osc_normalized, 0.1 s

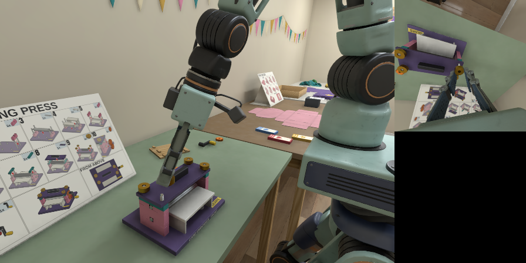R 323 328 971, 29 19 -94, -54 84 1, 24. Base. Camera 43 638 1203, 53 -79 -33, -83 -56 3

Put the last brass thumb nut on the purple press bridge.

[0.021, 0.013, -0.025, -0.006, -0.004, 0.000, 1.00, 0.000, 0.000, 0.000]
